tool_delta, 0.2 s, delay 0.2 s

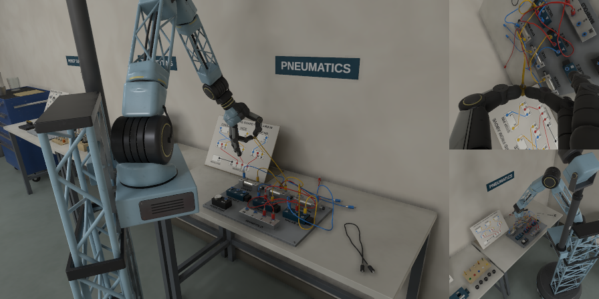R 97 493 1383, 54 84 5, -82 54 -21, 4, tips 0 -17 159, 30 95 176, 0 11 160, -30 95 176. Camera 795, -2 37 93, 100 6 0

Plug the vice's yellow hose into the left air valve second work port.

R518571522483534491496t500517489i500500500m500477485r500500500
